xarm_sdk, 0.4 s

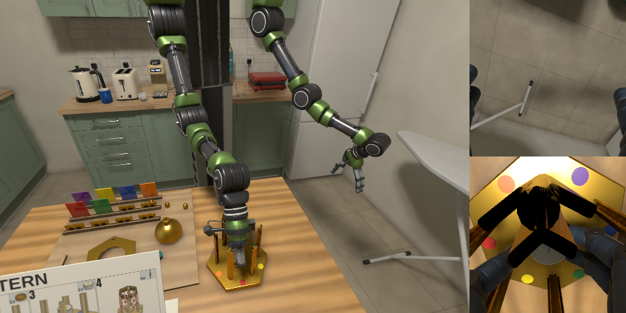R 721 -245 908, -2 3 -100, -96 28 3, 33, tips 0 -26 146, 12 24 147, -12 23 147. L 568 400 839, 0 0 -100, -100 0 0, 126, tips 0 75 145, 12 -74 147, -12 -74 147. Base. Camera 1056 -428 1484, -75 38 -54, 45 89 1
right.set_servo_cartesian([720.6, -245.1, 907.8, 178.4, 1.4, -106.0])
right.set_gripper_position(219)
right.move_thumb(0.0, -25.9, 145.5)
right.move_index(11.5, 24.3, 147.2)
right.move_middle(-11.5, 23.3, 146.5)
left.set_servo_cartesian([567.7, 399.5, 838.7, 179.9, 0.0, -90.1])
left.set_gripper_position(850)
left.move_thumb(0.0, 75.2, 145.4)
left.move_index(11.5, -74.1, 146.5)
left.move_middle(-11.5, -74.1, 146.5)
base.move(0.0, 0.0, 0.0)

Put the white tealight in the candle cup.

right.set_servo_cartesian([720.4, -245.2, 906.5, 178.5, 1.4, -106.0])
right.set_gripper_position(282)
right.move_thumb(0.0, -30.3, 145.5)
right.move_index(11.5, 29.3, 147.1)
right.move_middle(-11.5, 30.1, 146.4)
left.set_servo_cartesian([568.0, 399.5, 838.7, 180.0, 0.1, -90.1])
base.move(0.0, 0.1, 0.0)
